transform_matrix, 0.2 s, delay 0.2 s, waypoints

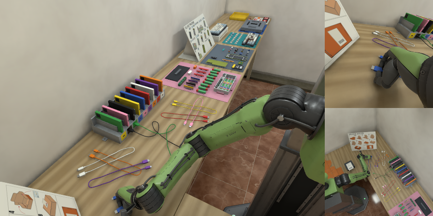R 436 -530 -5, 32 -13 -94, -40 -91 -1, 4, tips 18 33 105, 19 61 107, 6 43 74, -10 40 65. Base. Camera 631 -170 789, -62 -47 -63, -59 81 -2
matrix: 0.855 -0.404 0.325 0.436 -0.382 -0.915 -0.131 -0.530 0.350 -0.012 -0.937 -0.005; gripper: 0.004; thumb: 0.018 0.033 0.105; index: 0.019 0.061 0.107; middle: 0.006 0.043 0.074; ring: -0.010 0.040 0.065
base: 0.000 0.000 0.000

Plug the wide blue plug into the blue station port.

matrix: 0.849 -0.414 0.328 0.436 -0.391 -0.910 -0.138 -0.530 0.356 -0.011 -0.934 -0.007; gripper: 0.000; thumb: 0.020 0.051 0.094; index: 0.022 0.042 0.095; middle: 0.006 0.043 0.071; ring: -0.010 0.040 0.063
